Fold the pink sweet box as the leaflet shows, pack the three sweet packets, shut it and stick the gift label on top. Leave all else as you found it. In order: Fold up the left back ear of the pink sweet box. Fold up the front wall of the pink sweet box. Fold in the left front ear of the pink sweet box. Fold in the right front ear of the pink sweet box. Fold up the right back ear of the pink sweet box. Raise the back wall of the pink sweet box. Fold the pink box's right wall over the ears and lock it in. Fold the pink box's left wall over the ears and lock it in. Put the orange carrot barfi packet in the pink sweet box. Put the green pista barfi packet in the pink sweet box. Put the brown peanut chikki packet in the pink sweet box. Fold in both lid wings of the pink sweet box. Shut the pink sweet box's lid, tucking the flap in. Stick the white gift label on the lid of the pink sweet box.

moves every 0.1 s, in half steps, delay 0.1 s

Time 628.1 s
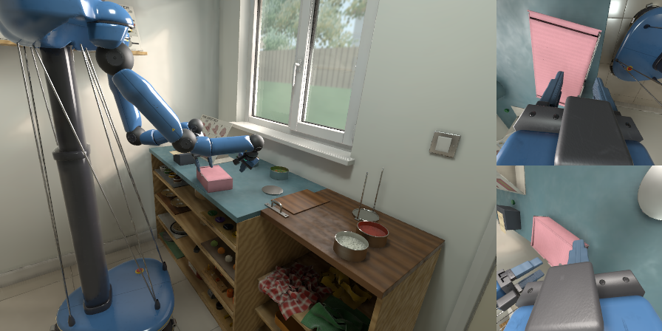C520 R495620575476579557577551462000e437567509 L447622580518598510414521454058e358583583

L500498498 B497486516
B494476527
B493468536
B492461543
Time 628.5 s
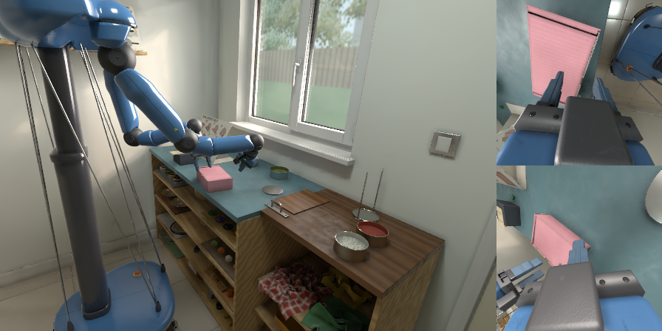C520 R494620577472579555579551467000e439567508 L445622579518598510417521448058e357583578

B491456549
B490454553
B491454554
B491456551
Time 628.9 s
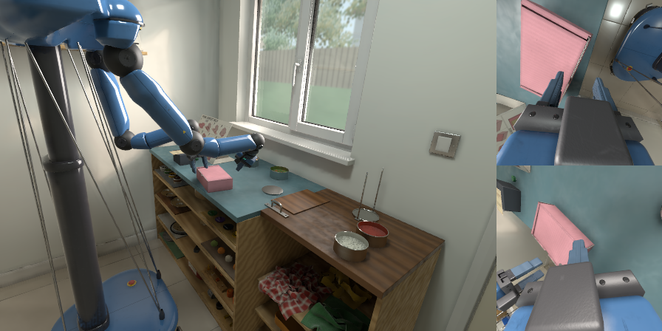C520 R490620578464579550583551479000e445567503 L441622573516598513426521436058e354583560

B492460546
B493465540
B494473531
B496483520
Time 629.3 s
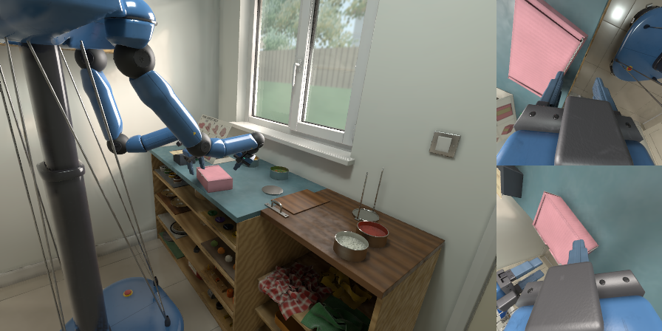C520 R486620580457578545585551491000e453567499 L438622569514598516435521427058e354583543

B498492510
R497500505
hold
hold
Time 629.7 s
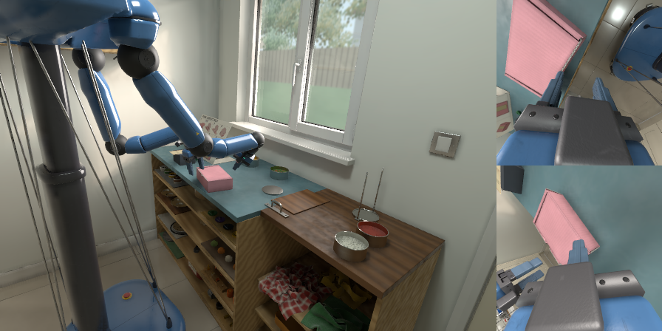C520 R485620582456579544586551493000e455567499 L438622569514598516437521425058e355583539

hold
hold
L489496508495490497500
L478496523488480492500
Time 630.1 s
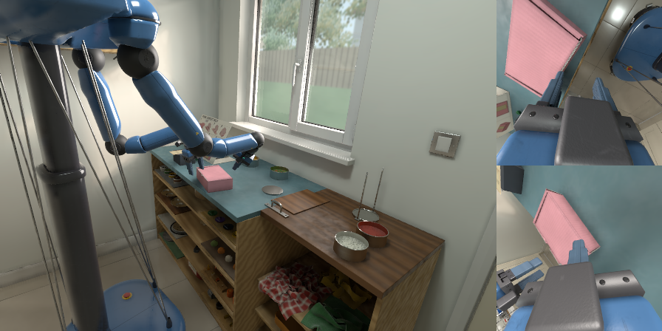C520 R485620581456578544585551493000e455567499 L437622569514598515440520423058e354584539

L470496533484474491500
L466494535482470489503
L468492535482468489500
L470492533482470489500
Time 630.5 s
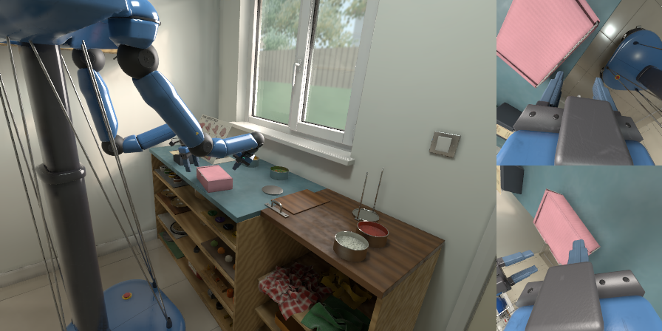C520 R485620581456579544586551493000e455567499 L431621576519598506457514411059e350584539

L470492533482470489500
L468492535483468489500
L468492535484468491500
L468492535482470491500
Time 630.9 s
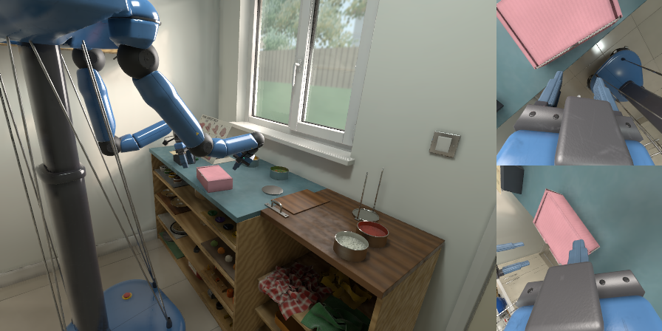C520 R485620581456579544585551493000e455567499 L424619583527596498480503402061e346584540

L469492537482470489503
L471492537482470489500
L471492537482470489500
L469492537483468489504
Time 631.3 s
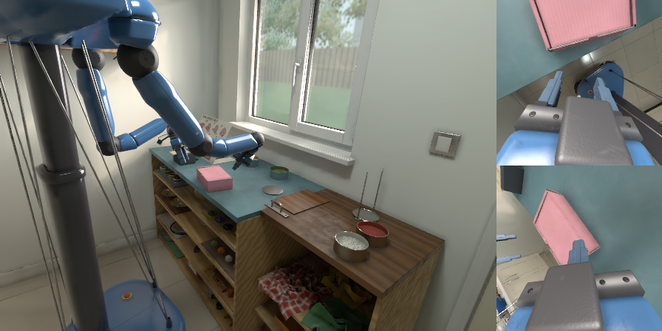C520 R485620581456579544585551493000e455567499 L417617591536593491503489401061e344585540

L468492535483468489500
L470492535482470489500
L469492537482470489500
L469492539482470491500
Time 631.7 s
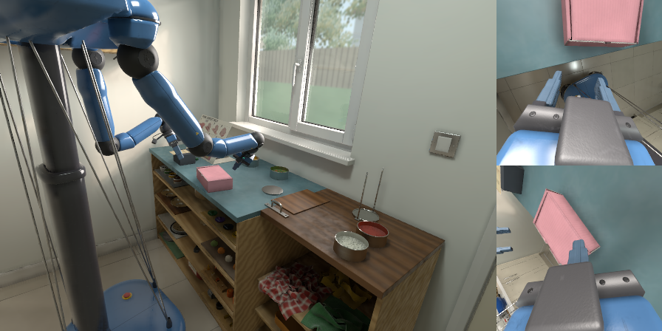C520 R485620581456579544585551493000e455567499 L410616600546588488525474407065e343585541

L471492537482470491503
L471490537483468489500
L469490539483468489500
L469492539482470489500
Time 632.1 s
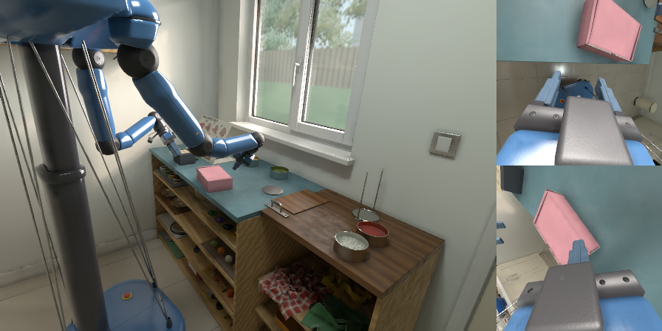C520 R485620581456579544585551493000e455567499 L403613609557581489546457422068e342584543

L469492539482470489500
L469492539482470491500
L469490539482468491500
L469490539482468489500
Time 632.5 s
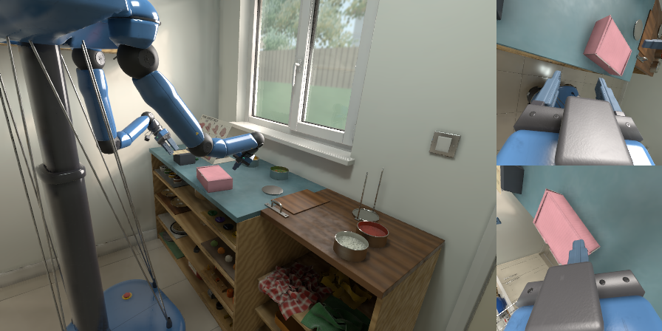C520 R485620581456579544585551493000e455567499 L396611618565575492558443442068e341584546

L469490539483470489500
L469490539483470489500
L468492541482470489500
L468492541482470489500
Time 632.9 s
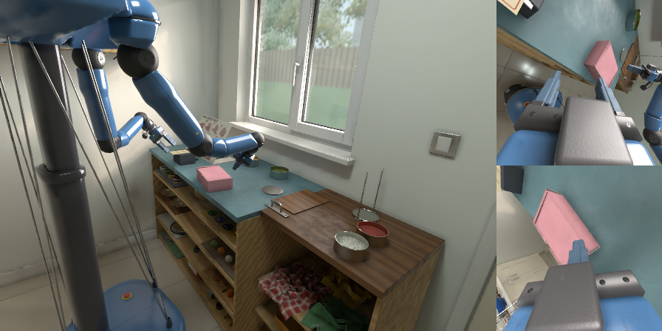C520 R485620581456579544585551493000e455567499 L389610626572569498563433462068e340584548

L468492541482468489500
L468490541482468489500
L467490539484470491500
L469492539484470491500
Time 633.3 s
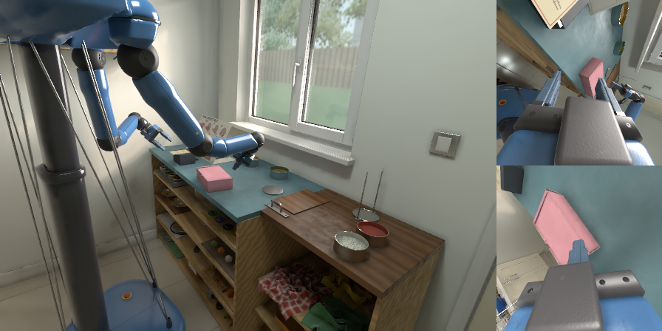C520 R485620581456579544585551493000e455567499 L382608635577563506563424488068e338583552

L468492541482468489500
L466490542482468489500
L468490541483470489500
L467492539483470489500
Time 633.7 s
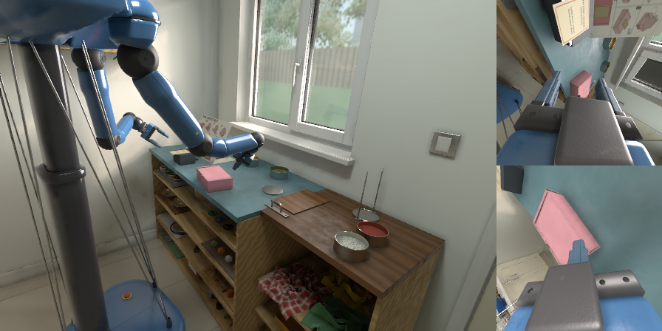C520 R485620581456579544585551493000e455567499 L375606644579558516557419514068e337582556

L469492537484472491500
L475494529486478493500
L485498517493486495500
hold
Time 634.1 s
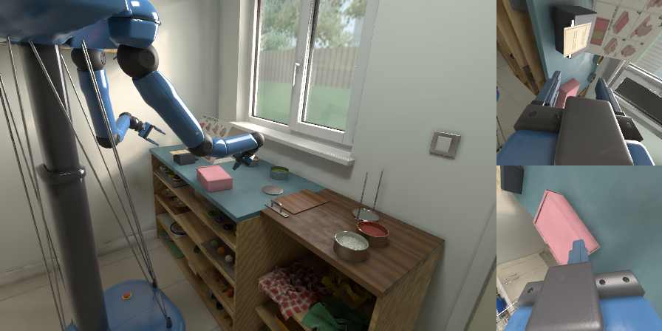C520 R485620581456579544586551493000e455567499 L368605652580555525547418533068e335582559

hold
hold
L507518505503500495493
L512538510508502490478
L515558515511502483500
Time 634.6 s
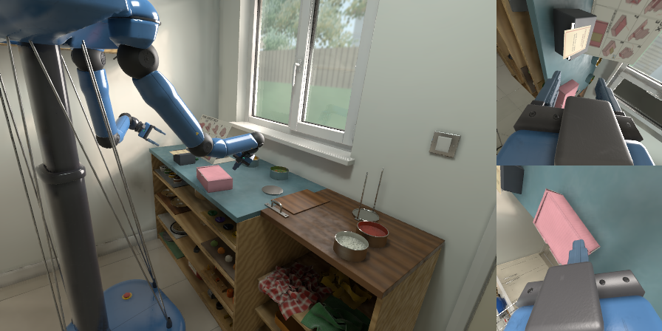C520 R485620581456579544585551493000e455567499 L369606653580554526545417533068e335582559

L518570519514500479464
L520576520516500478500
L522572520516502480480
L527550521511500485500
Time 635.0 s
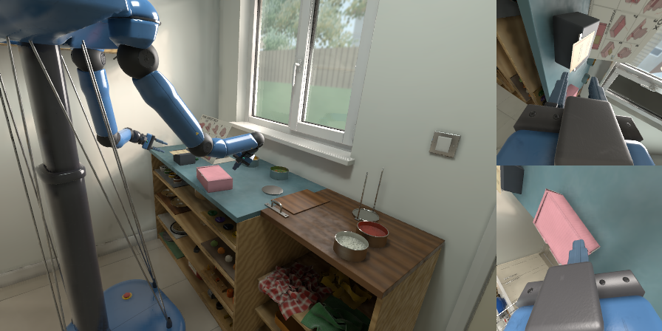C520 R485620581456579544586551493000e455567499 L373621657587538530532408523034e334581562

L531528524507500493500
L531512524
L528502519
L516500509
